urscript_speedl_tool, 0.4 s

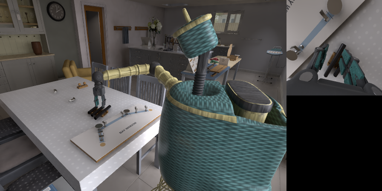R -339 587 1137, 0 100 0, -99 0 15, 44. Base. Camera 1483, 1 40 91, 100 -2 0

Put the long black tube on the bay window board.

speedl(in_tool([-0.201, 0.048, 0.097, -0.01, 0.01, 0.39]), a=5)
rq_move(155)
set_base([0.000, 0.000, 0.000])
